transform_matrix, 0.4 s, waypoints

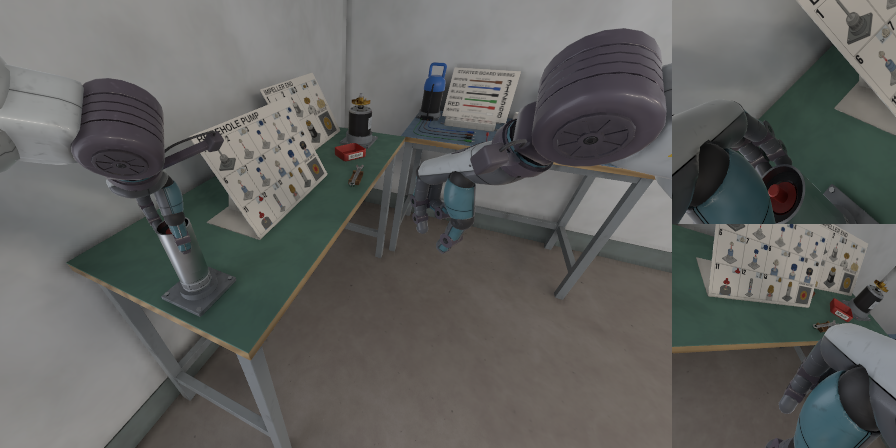R 617 -125 211, -1 0 -100, 90 43 0, 16, tips 21 33 153, 23 84 155, 9 54 93. L 640 340 166, 0 -1 -100, -65 -76 0, 71, tips 22 -12 153, 34 -103 154, 9 -103 154. Base. Camera 252 6 494, 80 6 -60, 7 -100 0
right matrix: -0.426 0.905 -0.007 0.617 0.905 0.426 0.005 -0.125 0.007 -0.004 -1.000 0.211; gripper: 0.016; thumb: 0.021 0.033 0.153; index: 0.023 0.084 0.155; middle: 0.009 0.054 0.093
left matrix: 0.757 -0.653 0.004 0.640 -0.653 -0.757 -0.008 0.340 0.008 0.003 -1.000 0.166; gripper: 0.071; thumb: 0.022 -0.012 0.153; index: 0.034 -0.103 0.154; middle: 0.009 -0.103 0.154
base: 0.000 0.000 0.000

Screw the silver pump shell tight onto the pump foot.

right matrix: -0.426 0.905 -0.007 0.617 0.905 0.426 0.006 -0.125 0.009 -0.004 -1.000 0.211; gripper: 0.015; index: 0.023 0.083 0.155
left matrix: 0.978 0.210 0.000 0.641 0.210 -0.978 0.008 0.341 0.002 -0.008 -1.000 0.166; gripper: 0.063; thumb: 0.022 -0.018 0.153; index: 0.034 -0.097 0.154; middle: 0.009 -0.099 0.154
